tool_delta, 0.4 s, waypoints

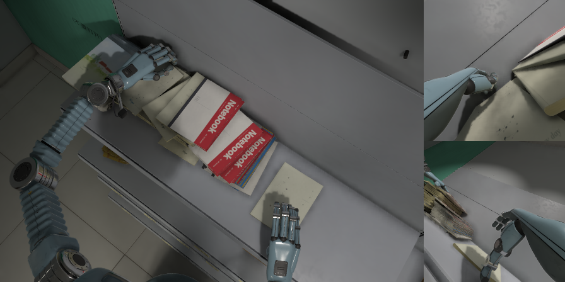R 180 1120 213, 10 68 72, 10 -73 67, 108, tips 15 13 122, 25 150 127, 6 150 127, -11 151 123, -28 153 105. L -169 1083 706, 33 89 33, -70 46 -54, 0, tips 48 -125 83, 24 -137 127, 7 -137 128, -11 -138 122, -27 -141 106. Camera 1192, 0 92 39, 100 0 0

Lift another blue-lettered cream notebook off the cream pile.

R519536458471504504500t501512504i500500500m500500500r500500500l500500500 L495530497500500500500t500500501i500500500m500500500r500500500l500501500
